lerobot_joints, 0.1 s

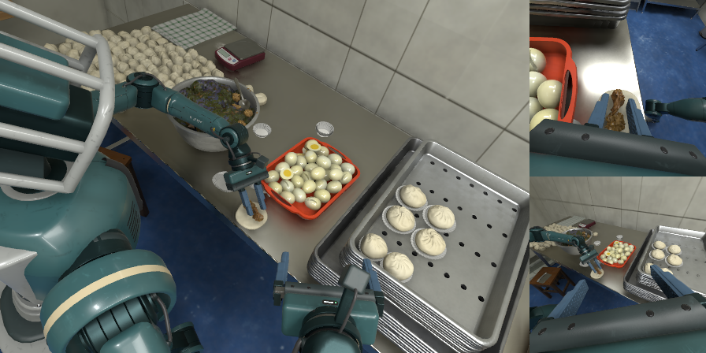R joints 5 68 56 122 -63 90 -17, 330 -348 1183, 65 61 -45, 74 -66 17, 110. L joints 72 30 -84 96 -84 52 -34, 451 -42 859, -2 -68 -74, -100 4 0, 32. Torso joints 332. Base. Camera 74 -453 1651, 44 47 -76, 82 -57 12
{"right_j1.pos": 5.2, "right_j2.pos": 67.7, "right_j3.pos": 56.1, "right_j4.pos": 121.6, "right_j5.pos": -63.4, "right_j6.pos": 90.4, "right_j7.pos": -17.5, "right_grip.pos": 100, "left_j1.pos": 72.0, "left_j2.pos": 29.7, "left_j3.pos": -83.6, "left_j4.pos": 96.5, "left_j5.pos": -83.6, "left_j6.pos": 51.6, "left_j7.pos": -34.1, "left_grip.pos": 29, "t1.pos": 331.8, "forward.pos": 0.0, "left.pos": 0.0, "turn_left.pos": 0.0}

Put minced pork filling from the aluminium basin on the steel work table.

{"right_j1.pos": 5.2, "right_j2.pos": 67.7, "right_j3.pos": 56.1, "right_j4.pos": 121.7, "right_j5.pos": -63.4, "right_j6.pos": 90.4, "right_j7.pos": -17.4, "right_grip.pos": 100, "left_j1.pos": 74.2, "left_j2.pos": 32.7, "left_j3.pos": -81.9, "left_j4.pos": 99.1, "left_j5.pos": -81.8, "left_j6.pos": 53.8, "left_j7.pos": -32.8, "left_grip.pos": 29, "t1.pos": 331.9, "forward.pos": 0.0, "left.pos": 0.1, "turn_left.pos": 0.0}
